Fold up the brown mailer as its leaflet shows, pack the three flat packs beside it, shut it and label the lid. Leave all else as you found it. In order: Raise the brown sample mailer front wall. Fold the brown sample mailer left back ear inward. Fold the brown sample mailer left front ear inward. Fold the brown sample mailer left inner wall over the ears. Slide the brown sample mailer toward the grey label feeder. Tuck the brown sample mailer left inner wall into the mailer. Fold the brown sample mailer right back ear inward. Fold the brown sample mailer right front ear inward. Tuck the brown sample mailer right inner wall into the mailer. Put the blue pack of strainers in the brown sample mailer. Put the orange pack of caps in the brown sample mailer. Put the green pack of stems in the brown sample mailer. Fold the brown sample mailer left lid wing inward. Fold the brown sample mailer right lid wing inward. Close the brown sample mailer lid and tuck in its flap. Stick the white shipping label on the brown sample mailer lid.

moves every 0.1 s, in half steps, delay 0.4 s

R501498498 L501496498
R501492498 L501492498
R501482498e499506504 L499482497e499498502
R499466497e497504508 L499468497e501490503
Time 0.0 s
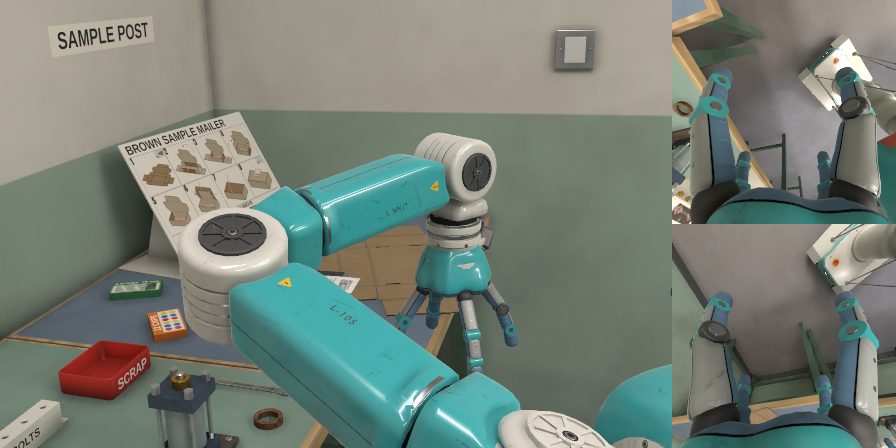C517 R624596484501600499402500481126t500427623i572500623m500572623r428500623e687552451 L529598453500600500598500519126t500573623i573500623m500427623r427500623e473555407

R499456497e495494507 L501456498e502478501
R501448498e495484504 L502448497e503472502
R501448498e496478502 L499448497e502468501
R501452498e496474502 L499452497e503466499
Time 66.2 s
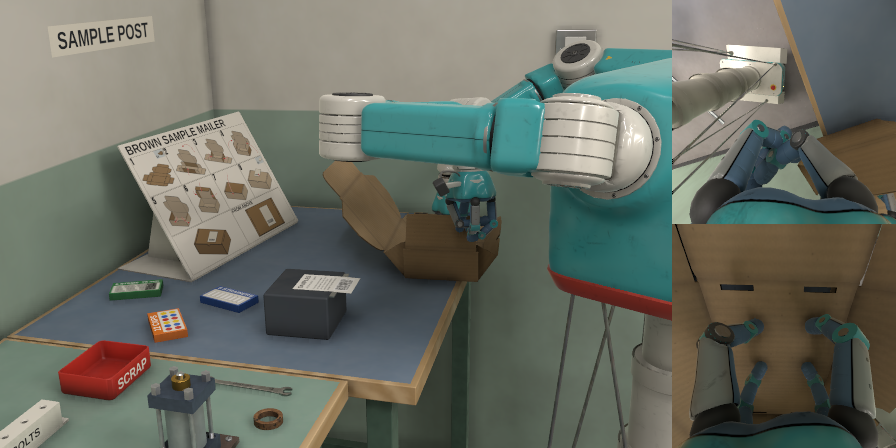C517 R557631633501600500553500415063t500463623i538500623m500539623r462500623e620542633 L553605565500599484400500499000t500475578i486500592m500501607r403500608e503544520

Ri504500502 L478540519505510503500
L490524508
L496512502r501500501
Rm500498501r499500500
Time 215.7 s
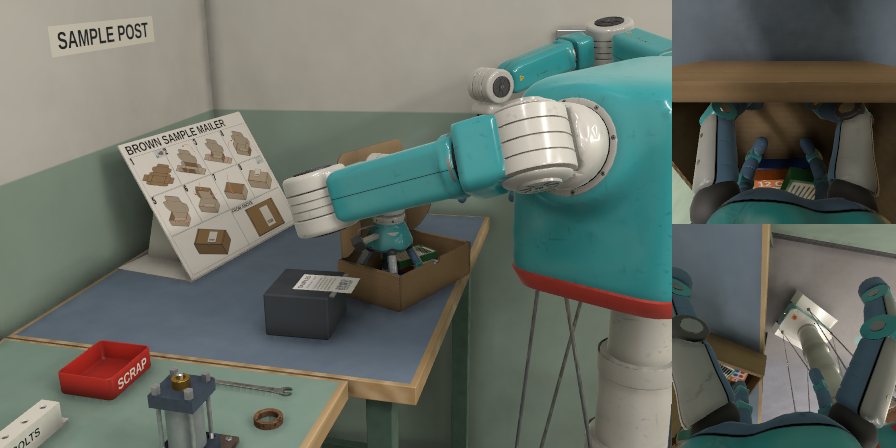C517 R576601628505600500555497417126t500403606i589500612m500554623r418500620e640530653 L520631581500600500400500495062t500538623i538500623m500463623r463500623e491570516

R429418437535424517500 L509490494523500509500i495500500m500505500r506500500
R431420438535424517500 L511490495528500509500t500493498i491500498m500509498r509500498
R422426447531430514500 L508494496526500508500t500485495i479500492m500521492r521500492
R407442466525444513500 L505498496520500506500t500499500i499500500m500501500r501500500
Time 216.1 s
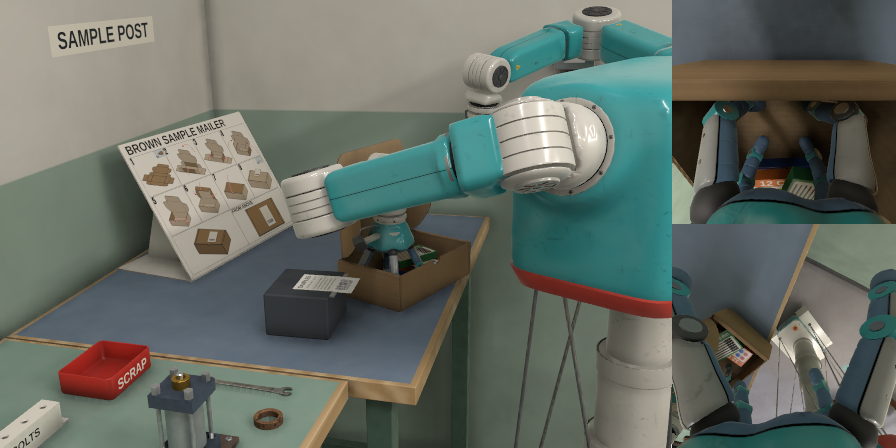C517 R566591621496599515580512441126t500403606i595500609m500554623r418500619e632525650 L521630581500600502400500495054t500534624i535500623m500466623r465500623e490570515

R394460488518462510500r498500499 L502506497514500505500t500504502m500495502
R387480510509480504500 L501512498508500503500t500508503
R387498524502494501500 L501514498
R397518526r500500499 Lt500501500i507500502m500498500
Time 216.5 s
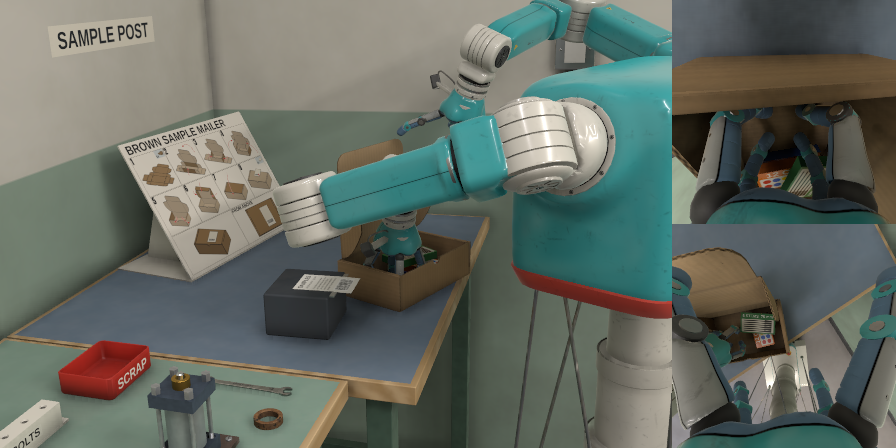C517 R548574609473591530595530496126t500403606i598500607m500555623r418500619e619514641 L523629581494598521400495495030t500523621i521500620m500479620r479500620e488571509

R422538522497500498500r501500500 L500512500i508500504
R462562510495500497500r502500501 Li510500504m500498500
R492574502495502497500r507500503 Li511500505
R499564504497500498500 L500512500500500500500i512500505
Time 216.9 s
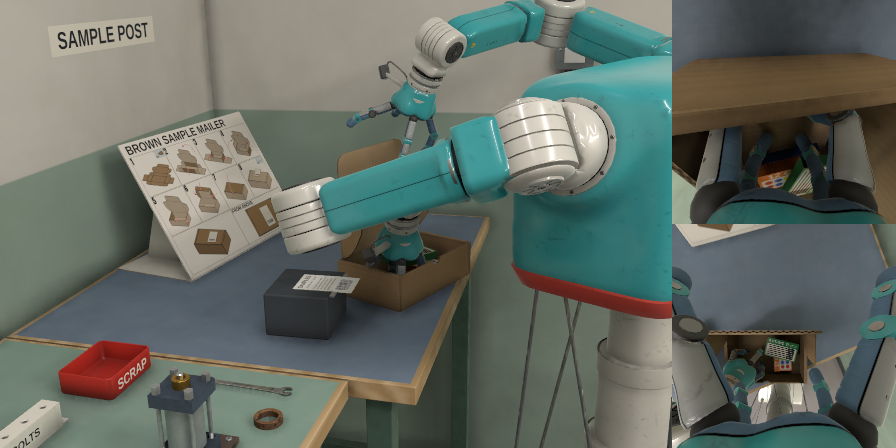C517 R524572612467589531594532510126t500403606i598500607m500555623r416500618e606516633 L523630580492596526400493494045t500530623i524500620m500472623r471500623e487572506

R495542507498500499500 Li513500506m500498501
R496520502r506500502 Li515500506m500498501
R500504500r506500501 Li516500506
Rr506500501 Li517500506
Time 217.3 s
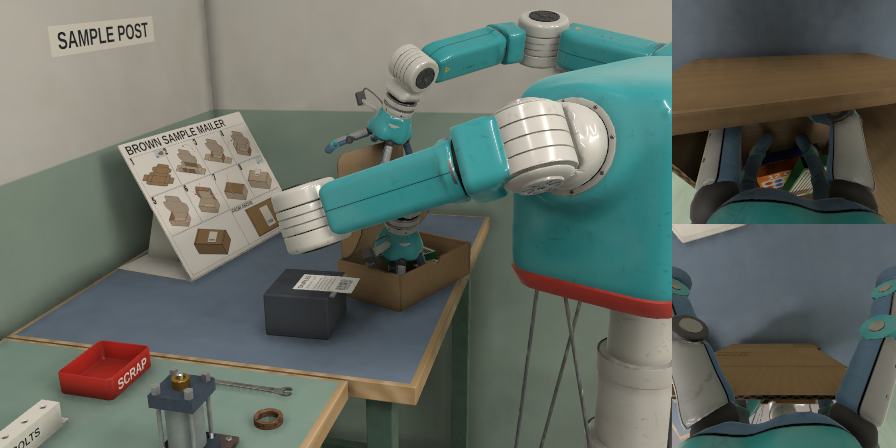C517 R516585613469591528595530509126t500403606i598500607m500555623r421500620e598525629 L523630580492596525400493495045t500530623i524500620m500471623r471500623e487572506

Rr506500501 Li518500506
Rr506500501 Li519500506m500501500
Rr509500501 Li520500506
Rr509500501 Li521500506
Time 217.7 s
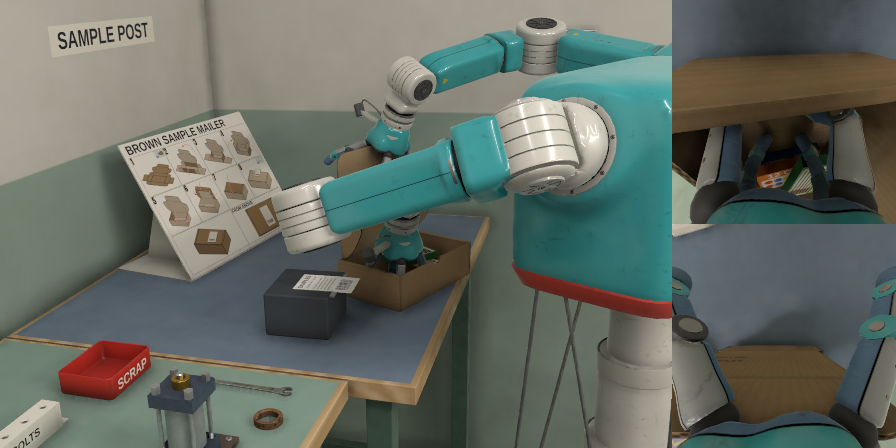C517 R516589614469591528595529509126t500403606i598500607m500555623r429500623e597528629 L523630581492596525400494495047t500530623i524500621m500470623r471500623e487572506

Rr508500500 Li522500506
Rr508500500 Li523500506
Rr507500499 Li524500506
Rr506500499 Li525500505
hold
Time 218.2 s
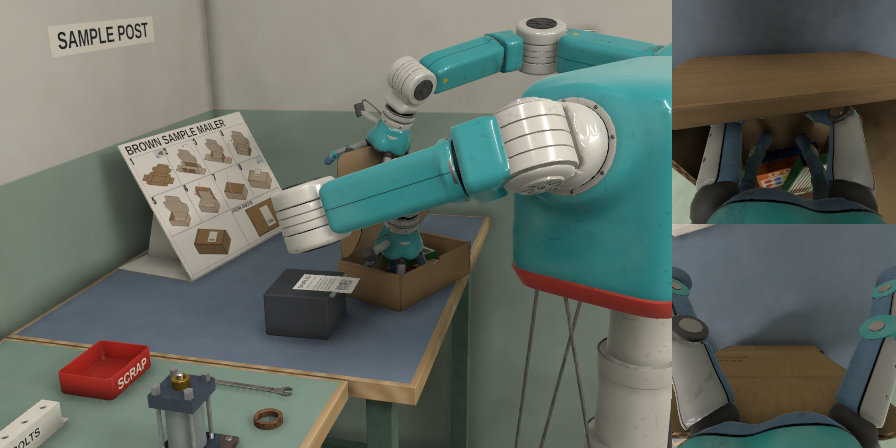C517 R516589614469591528595529509126t500403606i598500607m500555623r437500624e597528629 L523630581492596526400494495046t500530623i525500621m500470624r471500623e487572507

Li526500504
Li527500504
Li528500504
Li528500504
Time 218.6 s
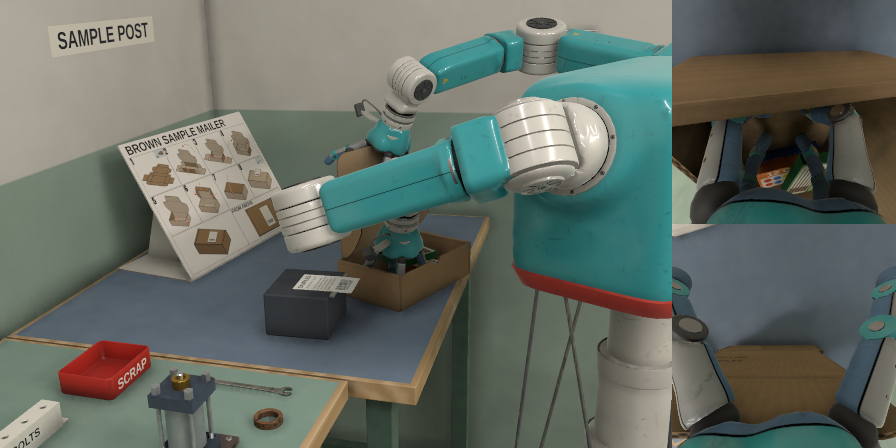C517 R516589614469591528595529509126t500403606i598500607m500555623r447500623e597528629 L523629581492596526400494495046t500530623i526500623m500470624r471500623e487572507

Li529500504
R501500498502500501500 L501520496
R506498495507500507500 L501522496i530500503
R510498490513500513500e509482504 L501524496i531500503
R510500490513500516500 L501526496
R507500493515500517500 Li532500503
R506502495523500523500i499500501r501500501 L499526494
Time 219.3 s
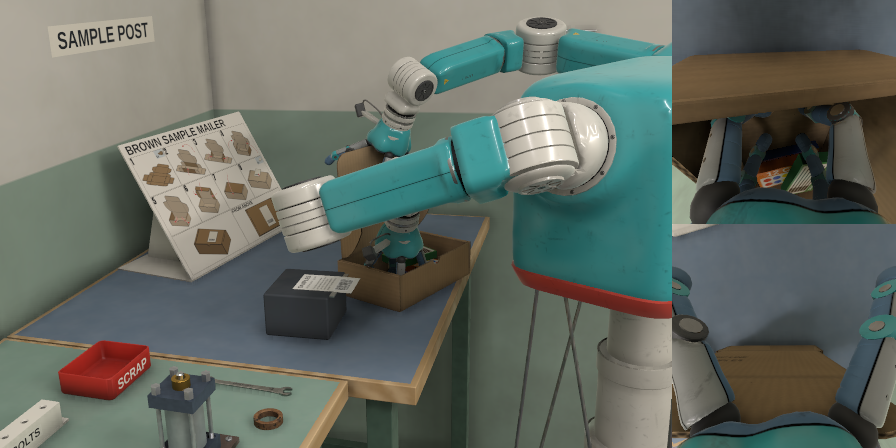C517 R516589614469590529595530509126t500403606i598500607m500555623r448500623e597528629 L523629581492596526400494495046t500530623i527500623m500470624r471500623e487572507

R506504495530502530500r502500501
R506508495533502537500i498500501r504500501 Li533500503
R502514497533502537500i498500501r507500500
R499522502531502533500i498500501m500499499r510500500
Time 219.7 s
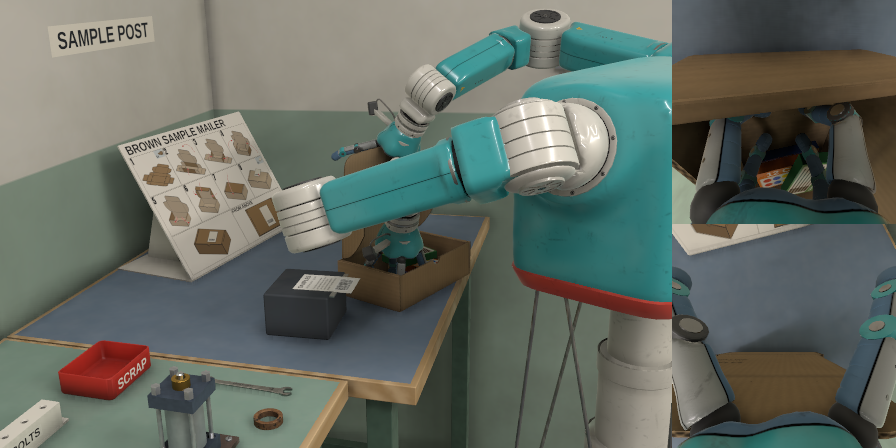C517 R518588612457582539590541513126t500403606i598500607m500555623r447500623e599525630 L523629581492596526400493495046t500530623i527500622m500470624r471500623e487572507

R495530504525502527500i501500499r512500500
R493534507516502519500 Li534500503
R490536510509502511500i504500497m500501500r498500501
R488534514503504502500i505500496r494500501
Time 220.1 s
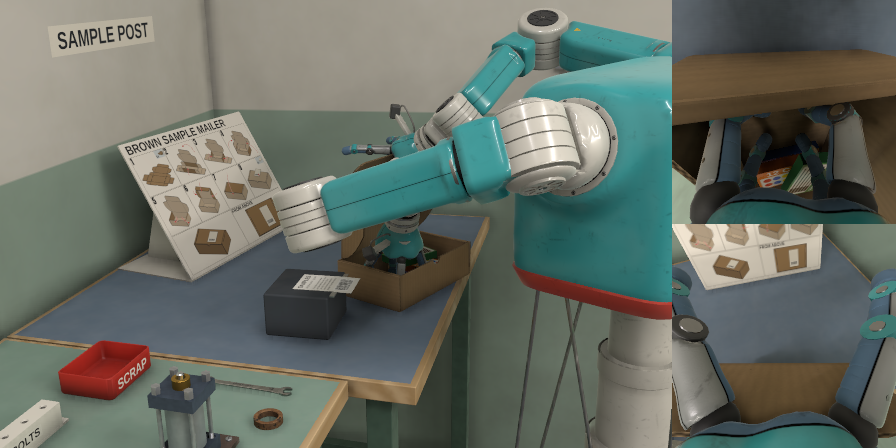C517 R519588611440558555578558525126t500403606i595500609m500555623r447500623e598525629 L523629581492596526400493495046t500530623i527500622m500470624r471500623e487572507

R485528514499504497500i505500496r491500501 Li535500503
R487520513499504497500i505500496r492500501
R494508505499502497500r494500501 Li535500502
R505488496i499500500m500499501r499500501
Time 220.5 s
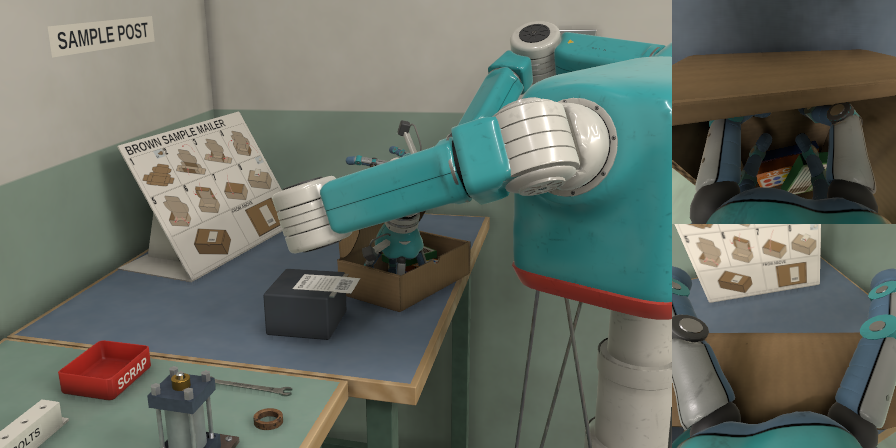C517 R519594611433546559571563531126t500403606i596500608m500554623r452500623e595531627 L523629581492596526400493495046t500530623i527500622m500470624r471500623e487572507

R516470487498502499500e501476496 Li536500502
R521460480491502492500r506500499
R517462482487500487500i502500498r506500499
R508478491 Li534500503
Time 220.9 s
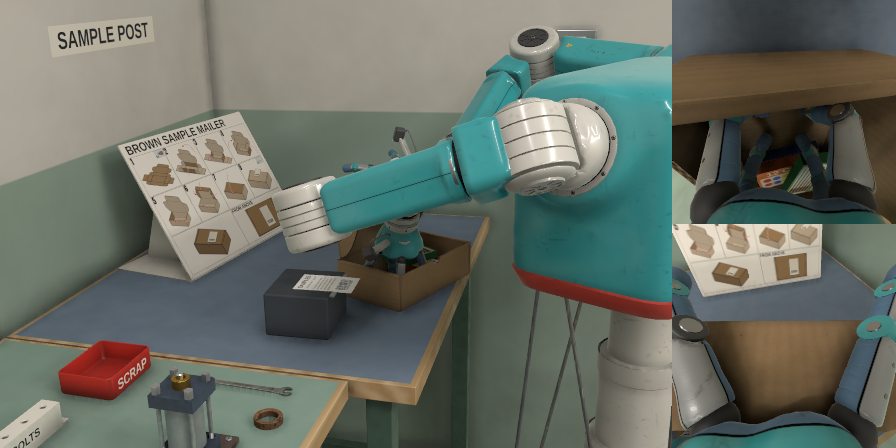C517 R518597612435549558573562529126t500403606i602500603m500555623r443500623e595533627 L523629581492596526400493495046t500530623i527500622m500470624r471500623e487572507

R502492497
Ri502500498
hold
Li533500503
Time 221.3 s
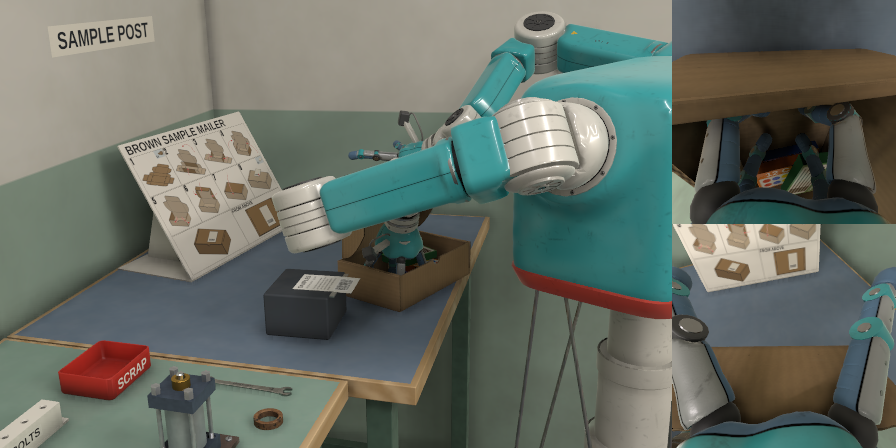C517 R522590609439557555577558525126t500403606i597500607m500554624r448500623e597527628 L523629581492596526400494495046t500530623i528500621m500470624r471500623e488572507

Ri499500500
hold
R499498497
Ri503500497
Li532500504
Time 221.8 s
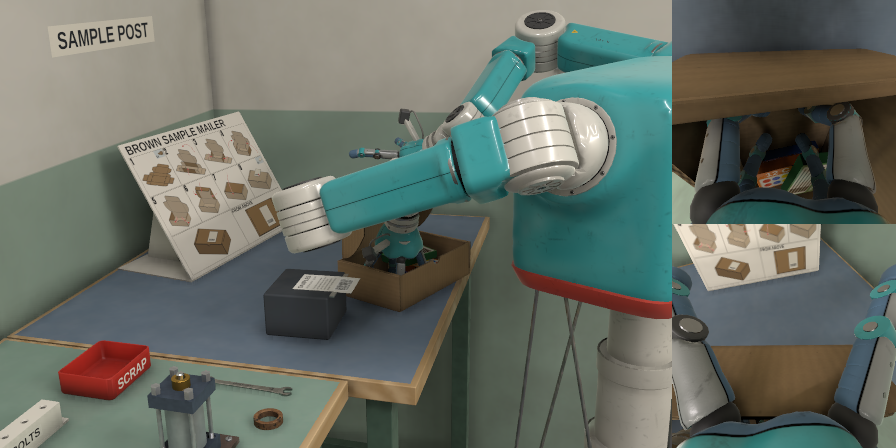C517 R522589608439557555577558525126t500403606i600500605m500554624r449500623e597526628 L523629581492596526400494495046t500530623i528500621m500470624r471500623e487572507

hold
R500496500498500499500t500510508i488500509m500509499r488500500 Lt500497500i521500505m500503500r503500500
R522466496484496491500t500529517i468500517r487500500 Lt500495500i504500504m500506500r505500500
R550428491464492485500t500528516i470500517m500508500 L500522493t500495500i500500503r505500500
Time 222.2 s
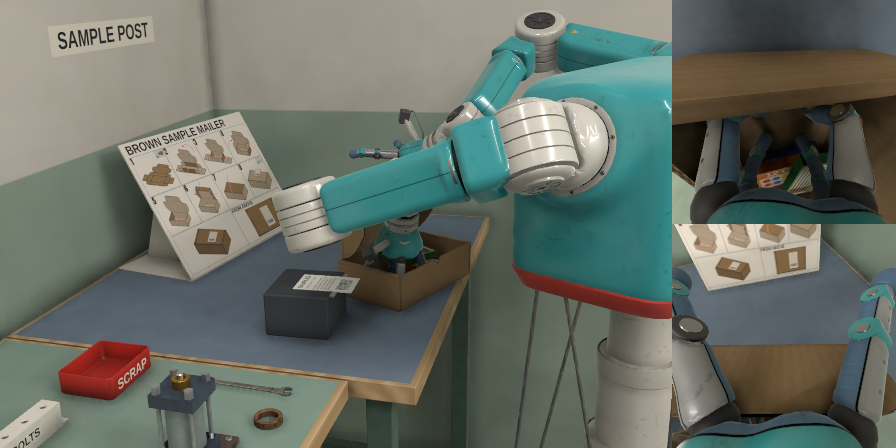C517 R522589608439557555577558525126t500403606i596500609m500554624r449500623e597526628 L523629581492596526400494495046t500530623i528500621m500470624r471500623e488572507

R562420491452488482500i478500509m500504500r495500500 L504484501496500499500i500500503
R558432496448484481500t500509503i491500502 L509434508488500499500i500500503e497458529
R543464505444482483500i494500500 L510394514488500499500t500497499i499500500m500504499r504500499e498434542
R533494513441484487500t500502500i495500500 L513382506487500498500t500499500i498500500m500500499r501500500
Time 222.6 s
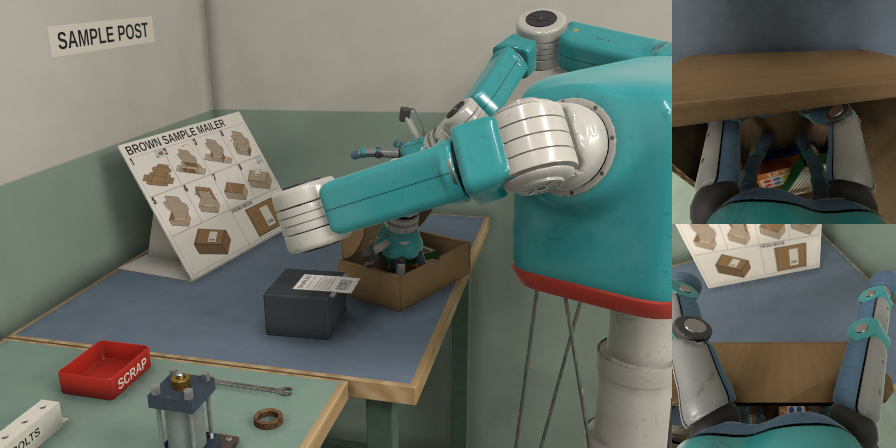C517 R523589608440559554578558524126t500407610i594500610m500558623r444500623e600524630 L523630581493596526400494495044t500528623i527500621m500471624r472500623e488572507

R524516521440484488500t500503500i497500500 L519400472489500495500
R519526525440484488500t500504501i493500501m500492501r508500501 L523426431493500488500m500499500r499500500
R517528524440482488500t500501500i499500500m500501500r501500500 L522446401499500484500
R517528521442482489500t500501500i501500500m500501500r499500500 L516458388504502481500r499500500
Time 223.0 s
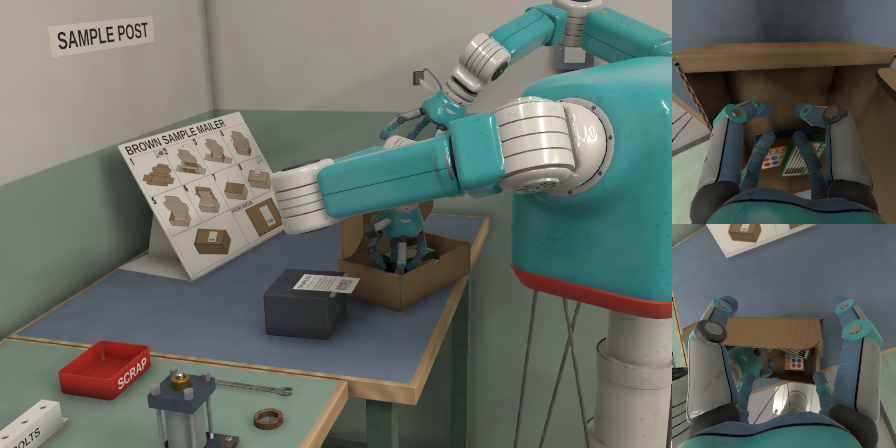C517 R536574606446583517584553510117t500433623i567500623m500564623r436500623e619517643 L524618582493598519400494495034t500524623i525500623m500476623r476500623e487565512

R513528513450486488500t500500499 L476482411521502476500
R506528499461488486500 L422510444542500473500
R498516492478490490500 L397518480557500476500
R500504493491496496500 L402510508563500482500
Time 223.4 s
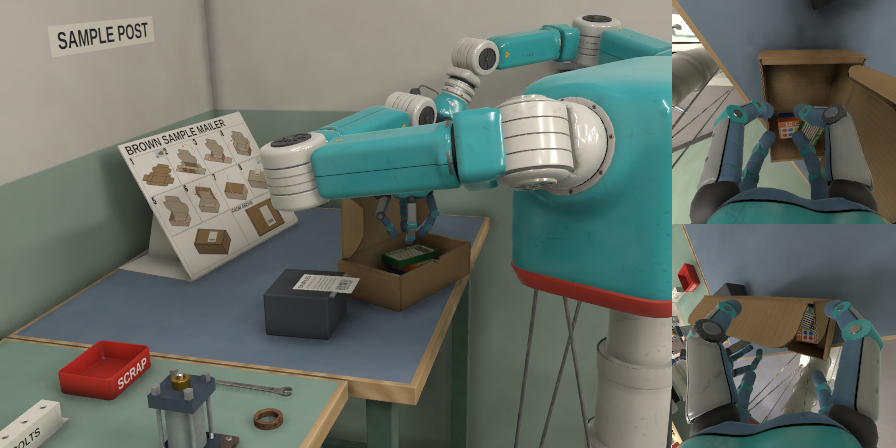C517 R540579610455585472589546497110t500437624i561500624m500560624r440500624e632531651 L528601569500599514400501495034t500523623i524500623m500476623r477500623e483557506

R504498501 L437502518544498492500e517508415
R504500501500500500500 L474498509518498498500
L496498502504500501500
hold
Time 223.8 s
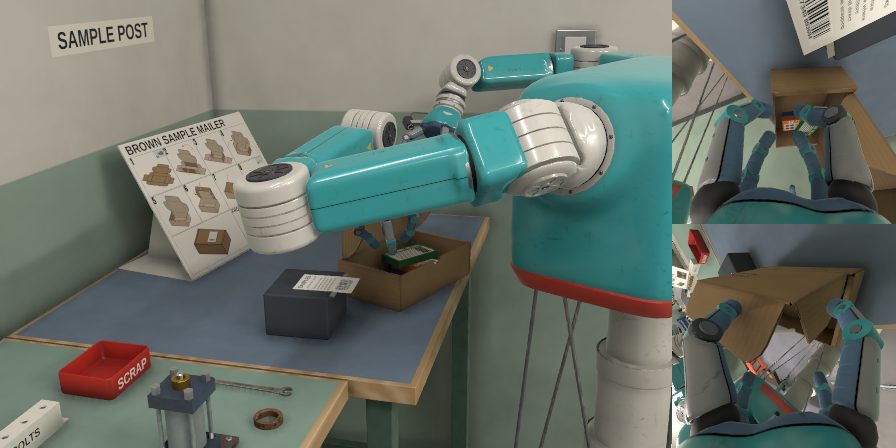C517 R542585610466576445593537493113t500437623i564500624m500563623r437500623e632543652 L516601557518590540402520499034t500523623i524500623m500476623r476500623e479560470

hold
hold
hold
R504498498
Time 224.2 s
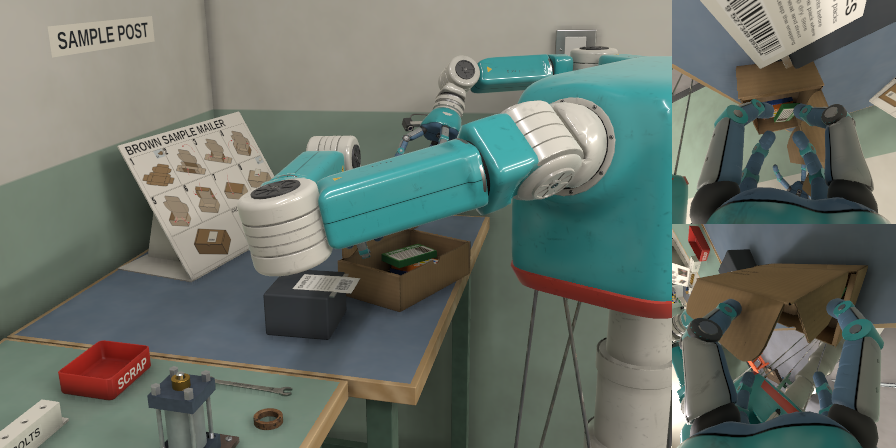C517 R542585611466575444593536493113t500437623i564500623m500563623r436500623e632544652 L508601560521579557403524503034t500523623i524500623m500476623r476500623e482561459

hold
hold
hold
R509504487 L509496504
R516510472500498500500 L519496508500498500500
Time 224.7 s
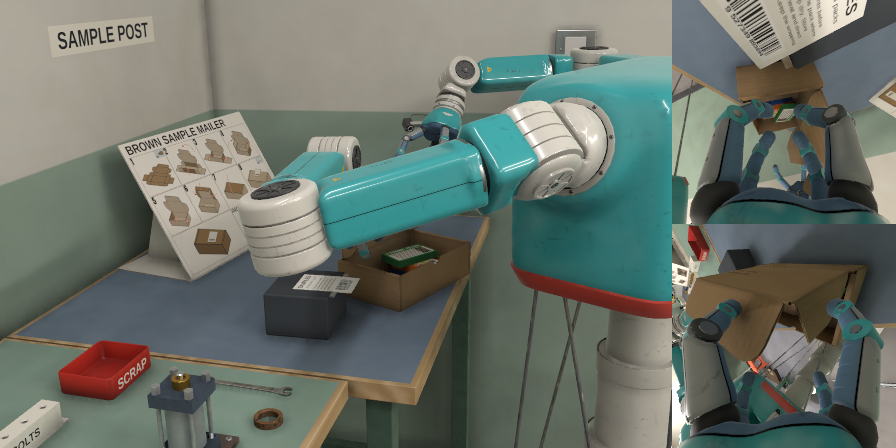C517 R542585610466575444593536493113t500437623i564500623m500563623r436500623e632544652 L508601560521579557403524503034t500523623i524500623m500476623r476500623e482561459

R524510465 L521498512
R526510462 L519500515
R524514461505502503500 L520502514
R523522460509504508500t500501501 L522506510
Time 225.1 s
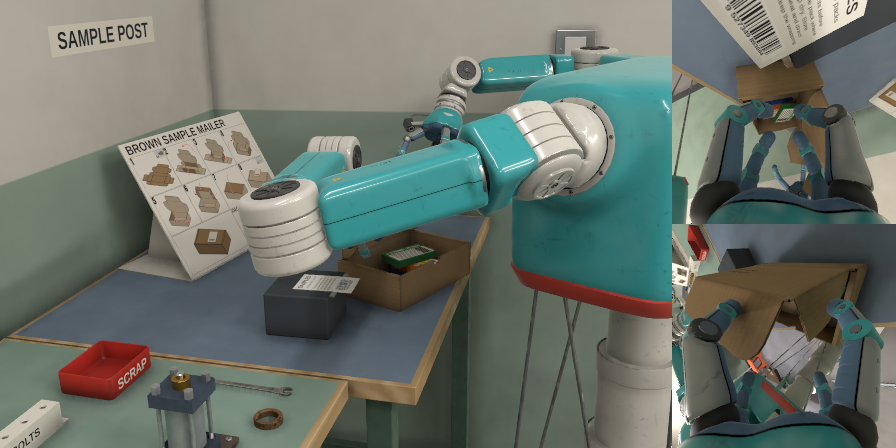C517 R543585609466575444593536493113t500436623i564500623m500563623r436500623e633544652 L508601561521579557403524503034t500523623i524500623m500476623r476500623e482561459

R525532456518508517500t500502501 L524516500
R529542454525512524500 L526526491
R528544459525512527500 L522528486
R525546464522512525500t500505502i499500500 L516528487r499500501
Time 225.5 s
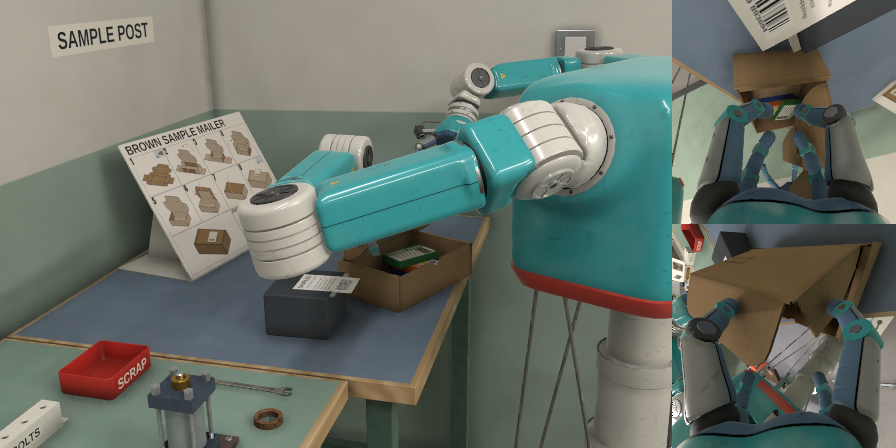C517 R548588602465576445592538493115t500435622i564500623m500563623r436500623e636544653 L513601564521579557403524502034t500523623i524500623m500476623r477500623e481564464

R522546471520512524500e510570500 L511528488
R519548476522512525500i498500500e510602492 L511530488r498500501
R514546480522512525500t500505501e509604487 L508522491
R509546484520512524500i499500500e508596481 L503512495
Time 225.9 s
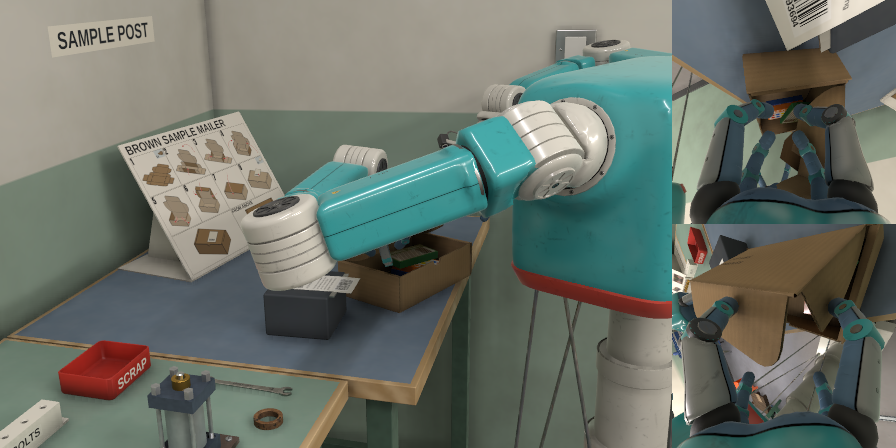C517 R552595595451576458585551493116t500434622i565500623m500563623r436500623e640542654 L517605563521579557403524502034t500523623i524500623m500476623r477500623e482568464

R504532491513508516500 L501504498
R502514497t500505501
Rt500506501 Li505500502r497500500
hold
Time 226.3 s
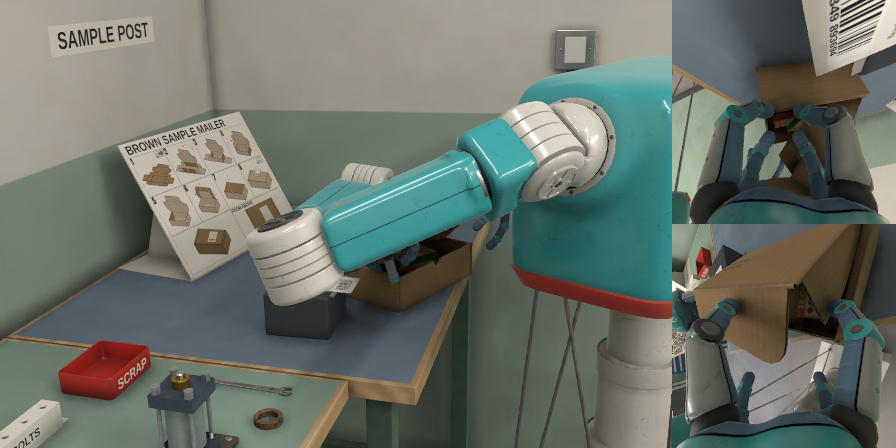C517 R557606589431569477571570496115t500435623i564500623m500563623r436500623e643560653 L520612560521579558403524502034t500523623i523500623m500476623r477500623e484571462

Rt500506501 L500498500t500502500i507500502m500499500r495500500
R502496497499502487500 L481472492483502503500t500510500i518500502m500490500r486500500
R507488493498500472500t500506501 L455438481462506506500t500518500i530500501m500482500r474500499
R509478494498498460500 L433436510462510503500t500519500i522500500m500480500r470500498
R508474498500498451500 L418462556472508498500i512500499
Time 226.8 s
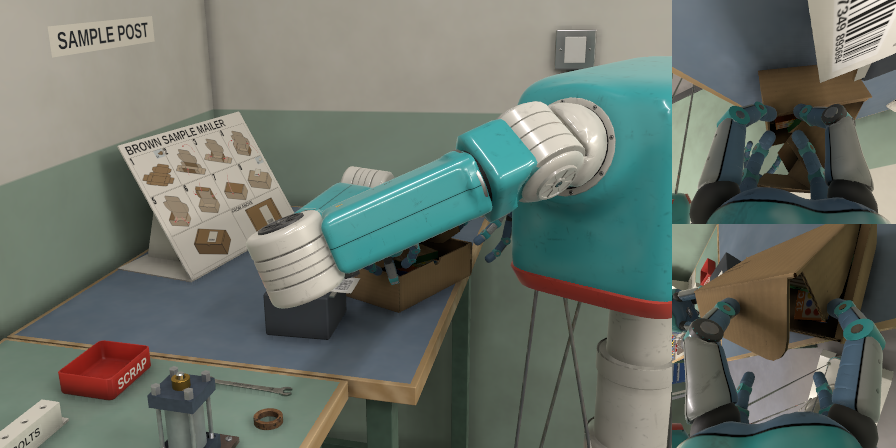C517 R557610587425564483565576498115t500435623i564500623m500563623r436500623e644568651 L520613560521579558403524502034t500523623i520500622m500476623r478500623e484572461

R509472501503496446500t500502500 L414484587481508496500r494500500
R507470505504496445500 L414492597485506497500r504500501
R503468502505496443500t500501500 L436506604492506497500i499500500r507500501
R502468501505496443500t500501500 L464524613498504496500
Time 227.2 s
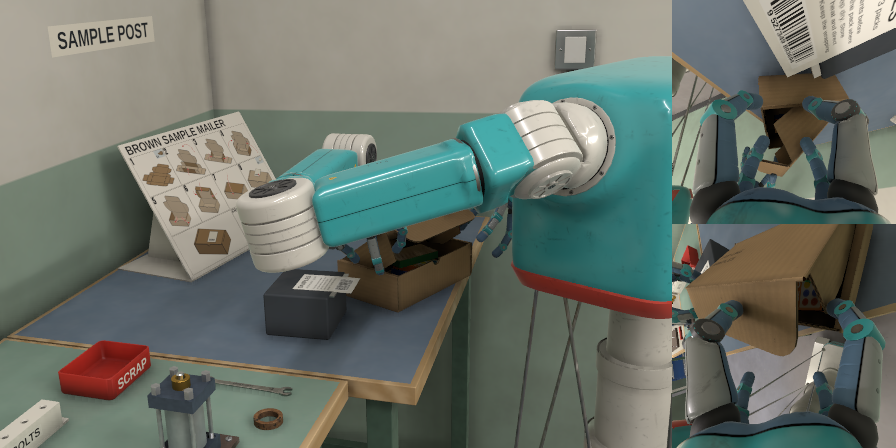C517 R559607586437576482577563497111t500439624i564500623m500563623r436500623e638559652 L511605559521589540402522501062t500538623i542500624m500463623r458500623e480562468

R501476498503496461500t500499500 L490540614503504495500
R504488498500498483500 L505548613508502496500
R504498498501500496500t500498500 L524550599508500498500
L541544582508500498500
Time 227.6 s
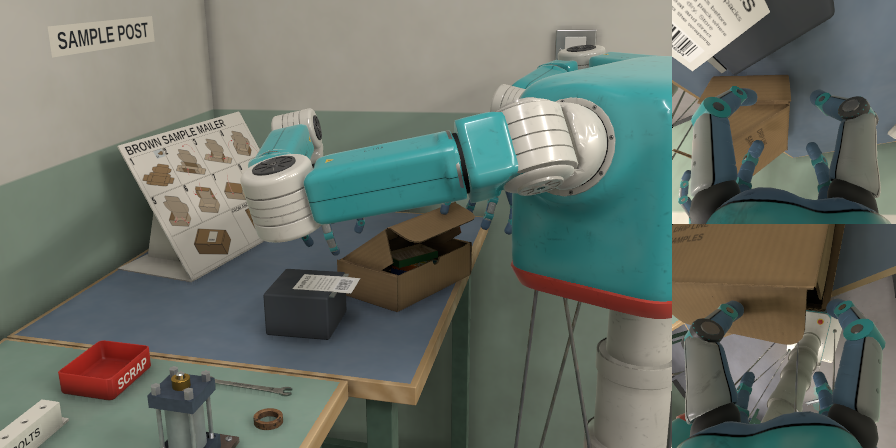C517 R561602587468593483594533500111t500439623i564500623m500563623r436500623e624541649 L495603577525592529403525503076t500545623i545500623m500456623r451500623e480561492

Rt500499500 L552540562
R501498498 L558536547504500498500
Rt500498500 L562532540
L563532536504498498500
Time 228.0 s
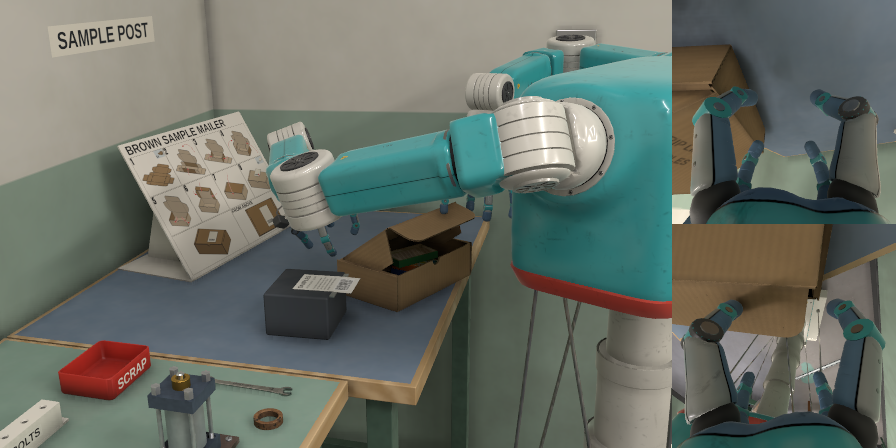C517 R562599587490598485599510503112t500438623i564500623m500563623r436500623e618537646 L495614604530590531405529508076t500545623i545500623m500455623r454500623e489565515

L544520525
L519506508
hold
hold
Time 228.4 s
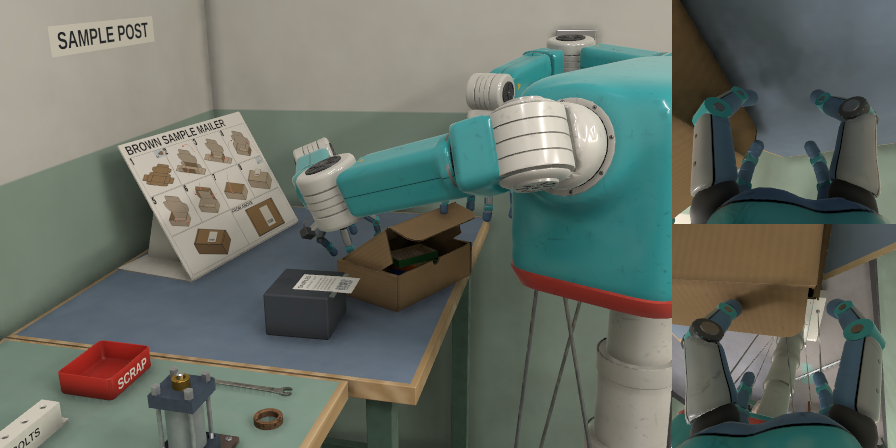C517 R562599587490598485599510503113t500437623i564500623m500563623r436500623e618537646 L507622615532589533405530509076t500545623i545500623m500455623r454500623e497570526

L500498500
hold
R495496504499500494500 L503496499500502500500
R479482520495500479500 L506496499
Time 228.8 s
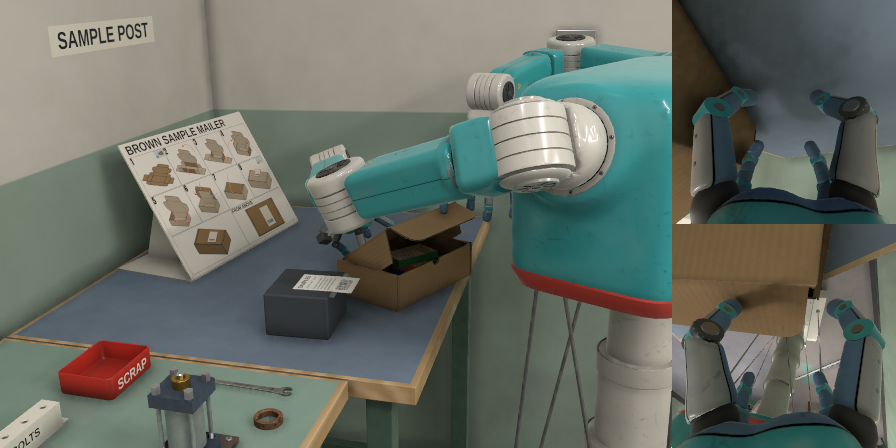C517 R562599587490598485599510503113t500437623i564500623m500563623r436500623e618537646 L513625619532588534405531509076t500545623i545500623m500455623r454500623e500571528

R467472533489500466500 L508498498500502500500
R463482536486498461500 L511498495
R467500531486498464500t500499499 L510500492
R469516535496500471500t500494499
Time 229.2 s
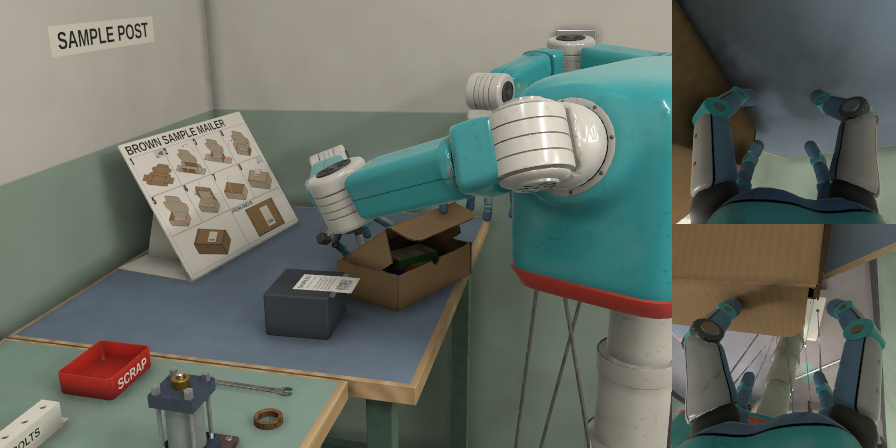C517 R562599587491598485599510503114t500436623i564500623m500563623r436500623e618537646 L513625619532588534405531509076t500545623i545500623m500455623r454500623e500571528

R470524537507504483500t500487498 Li501500500m500493500
R479524527513506499500t500487498 L505502496m500492500
R492516509520502514500t500494499
R499514502521500519500 Lm500499500
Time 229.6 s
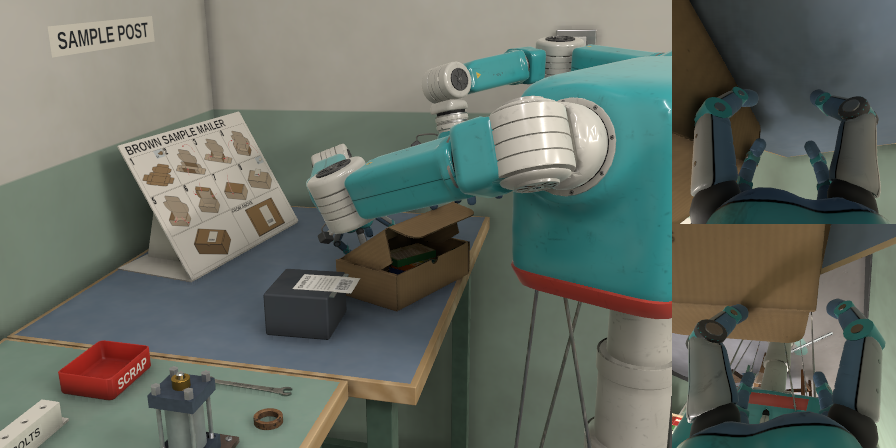C517 R555594592516595474599485507104t500446624i564500623m500563623r436500623e610538641 L514624619532588535405531509071t500545623i544500623m500461623r454500623e500571528

R499514502520502521500t500501500
R496514502518502517500t500504501 L500498500
R496512502514500515500t500505501r502500501
R495512504513500513500r503500501
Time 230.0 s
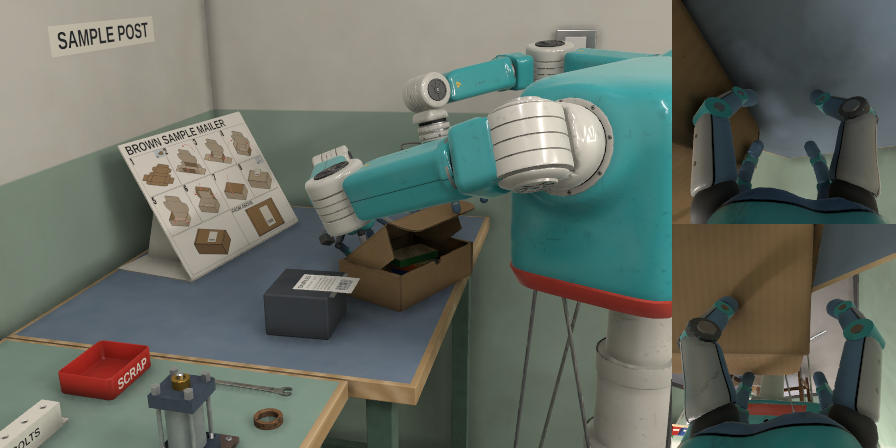C517 R550599598518597482598482504118t500432622i563500623m500563623r436500623e606539639 L515625618533588534405531510077t500545623i544500623m500455623r454500623e500572527

R493514507510502510500 Lm500501500
R489514509507502507500r505500501
R488514511505500503500
R487516515503500499500r506500501 Lm500499500
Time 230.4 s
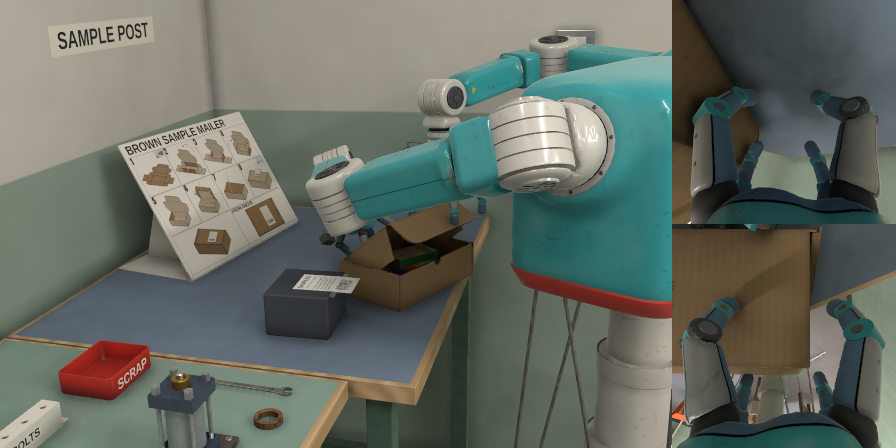C517 R550602599506600493600494503116t500434623i563500623m500563623r434500623e608537640 L515625618532588534405531510077t500545623i544500623m500455623r454500623e500572527

R483518518498502496500r507500501
R480516518495502494500r509500502
R485512514
R495510507502500501500r510500502 Lm500498500
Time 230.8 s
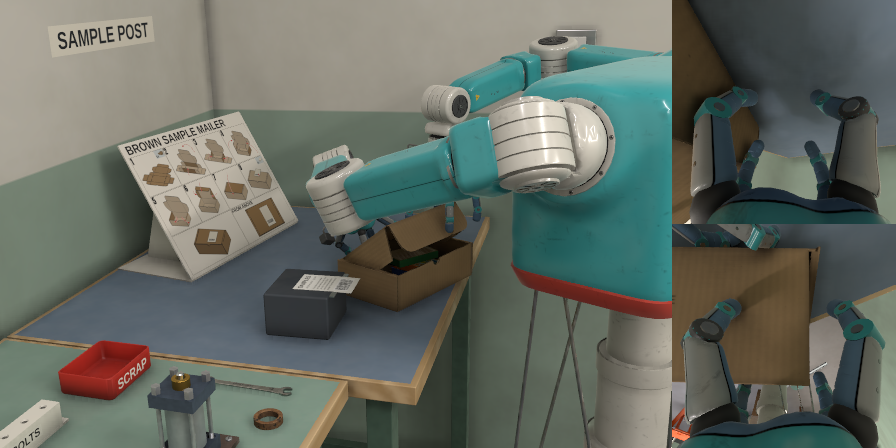C517 R547606601500600500600501503114t500436623i563500623m500563623r433500622e608538640 L515625618532588534405531510075t500545623i544500623m500456623r454500623e500572528

R503510499509500508500
R506512495515502513500r510500503
R510512492519502515500r511500503e503484502
R512512489514502515500 Lm500497500
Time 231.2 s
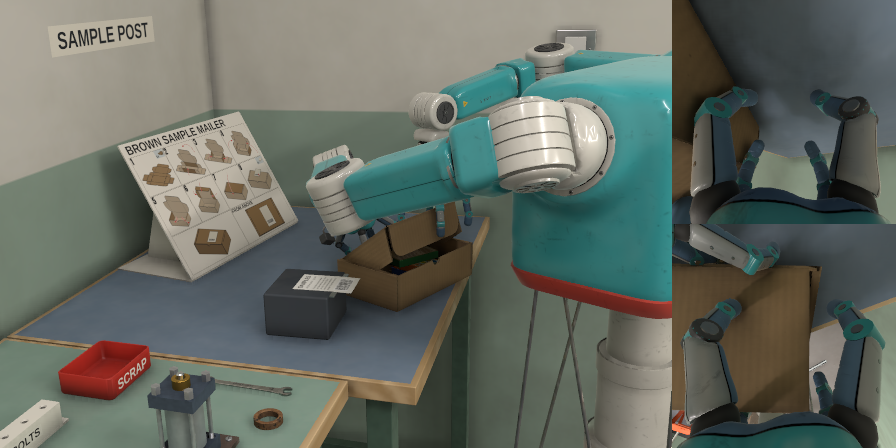C517 R544609605503600497600497502114t500436623i563500623m500563623r433500622e606541639 L515625618533588534405531510075t500545623i544500623m500456623r454500623e500572528

R513510487510502510500
R513508487
R513504487502500494500t500503501
R511498483502500479500
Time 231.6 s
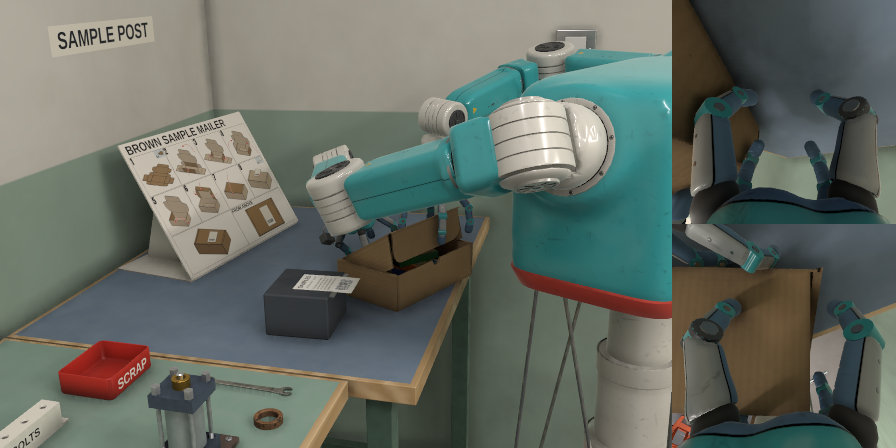C517 R545612604494600505600506503114t500436623i563500623m500563623r435500623e607540639 L515625618533588534405531510075t500545623i544500623m500456623r454500623e500572528

R511496481503500468500t500506502r506500501 Lm500500501
R509498480501498467500t500509502r505500501 Lm500501500
R510504482499498470500t500510503r504500501
R511510488496498478500t500512503
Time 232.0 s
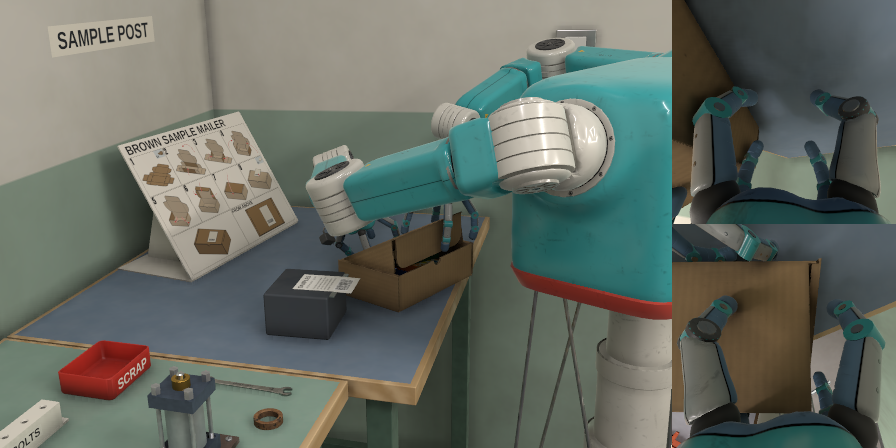C517 R546613602489599510599510502118t500432622i563500623m500563623r438500624e607539639 L515625618533588534405531510077t500545623i544500623m500455623r454500623e500572527

R510516490494498484500t500515504r504500501
R508520491t500517504r505500500
R507520493t500519504
R507516493t500521504
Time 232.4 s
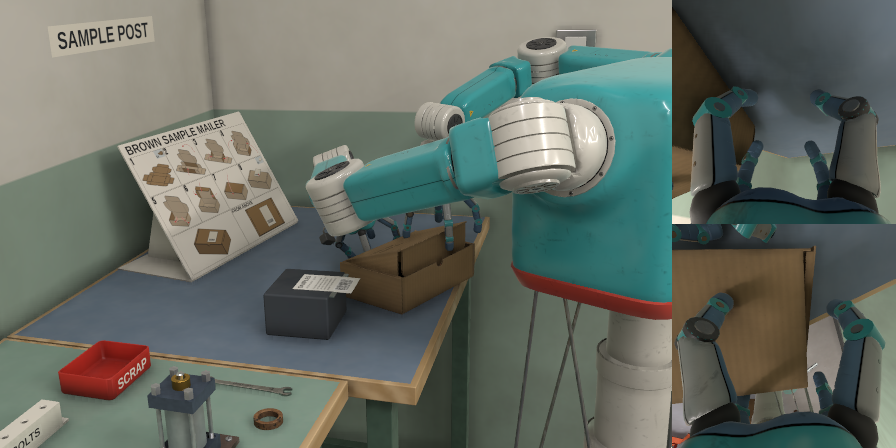C517 R548611599509599512600491500122t500428621i563500623m500563623r438500624e600538634 L515625618532588534405531510077t500545623i544500623m500454623r454500623e500572527

Rt500522504 L492486497
Rt500524504r508500501 L470452491
R507508493496498488500t500525504r509500501 L455418481499500502500
R510492492494498491500t500527504 L466406462494498505500
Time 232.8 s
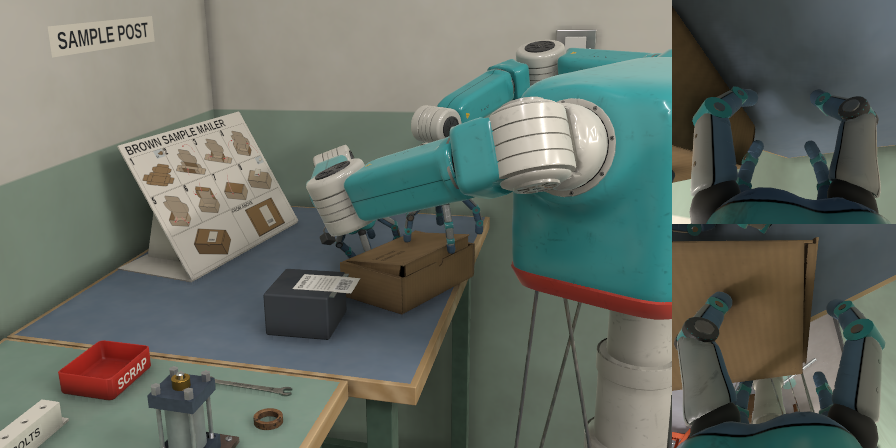C517 R548613599511599510599489500122t500428621i563500623m500563623r435500623e600539634 L515625618532588534405531510076t500545623i544500623m500455623r454500623e500572527

R511472495493498500500t500527504 L492414441486496510500
R508448503493498517500t500519501r507500501 L529434423475492519500
R504424505496498531500t500496500r500500501 L545458424470490523500
R506414502507498529500t500484499r495500500 L530480453480494515500
